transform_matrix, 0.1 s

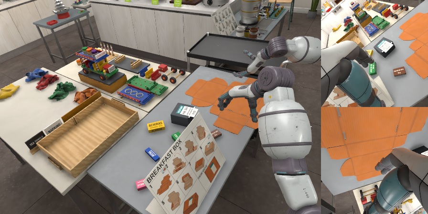R 931 -160 231, 92 -29 -24, -2 59 -81, 119, tips 21 -14 152, 30 130 154, 6 130 154. L 688 325 300, 0 0 -100, -100 0 0, 119, tips 22 14 152, 30 -130 154, 6 -130 154. Base. Camera 383 1022 959, 58 -50 -64, -72 -69 -11
right matrix: -0.380 -0.021 0.925 0.931 -0.751 0.591 -0.294 -0.160 -0.540 -0.806 -0.241 0.231; gripper: 0.119; thumb: 0.021 -0.014 0.152; index: 0.030 0.130 0.154; middle: 0.006 0.130 0.154
left matrix: 0.000 -1.000 0.003 0.688 -1.000 0.000 0.001 0.325 -0.001 -0.003 -1.000 0.300; gripper: 0.119; thumb: 0.022 0.014 0.152; index: 0.030 -0.130 0.154; middle: 0.006 -0.130 0.154
base: 0.000 0.000 0.000

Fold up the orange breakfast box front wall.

right matrix: -0.587 -0.049 0.808 0.927 -0.552 0.755 -0.355 -0.174 -0.593 -0.654 -0.470 0.218; middle: 0.006 0.130 0.155
